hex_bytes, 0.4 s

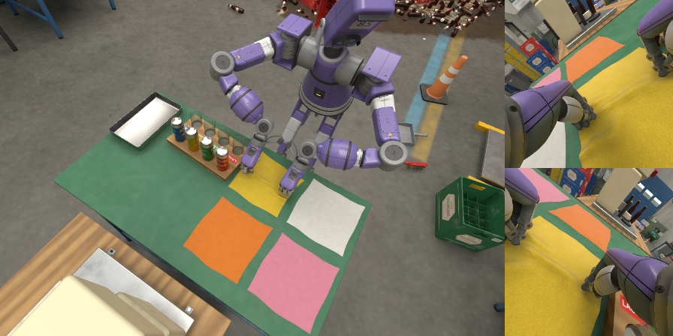R 60 1020 621, -1 100 -1, -54 -1 -84, 0, tips 11 50 122, 21 46 124, 4 55 125, -12 47 122. L 203 1019 532, 0 100 1, 54 0 84, 0, tips 13 -56 121, 22 -53 126, 3 -45 125, -13 -47 121. Base. Camera 1035, 5 85 53, 100 -6 0

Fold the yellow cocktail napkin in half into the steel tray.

8007F278A8167FF802FFF8008008008008008008008008008008008007F17FF78A800800800FFF800800800800800800800800800800800800800800800
